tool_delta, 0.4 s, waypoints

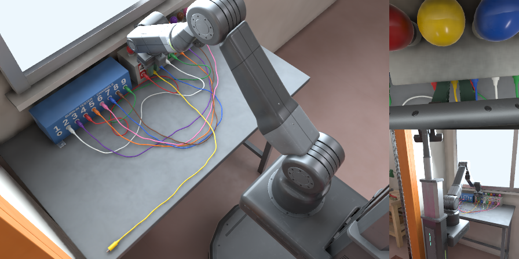R -147 999 898, -12 99 12, 71 0 71, 14. Base. Camera 1847, 0 84 54, 100 0 0

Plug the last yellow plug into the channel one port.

R497498494500500498511 B500500500
